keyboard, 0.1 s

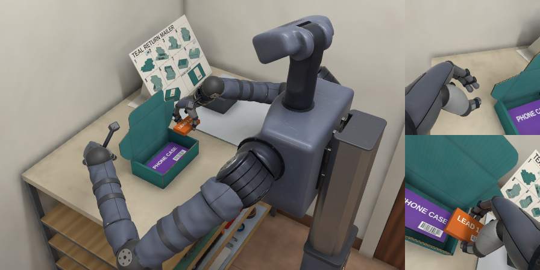R -57 1031 1316, 0 100 0, -81 0 59, 47, tips 15 14 124, 23 75 125, 6 75 125, -10 42 56, -22 41 51. L -300 996 1105, 35 77 54, 84 0 -54, 16, tips 15 -31 124, 24 -62 125, 6 -63 125, -10 -41 66, -21 -39 60. Base. Camera 1980, 0 64 77, 100 0 0

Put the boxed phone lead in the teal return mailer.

R> a17 f8 s21 q1 x15
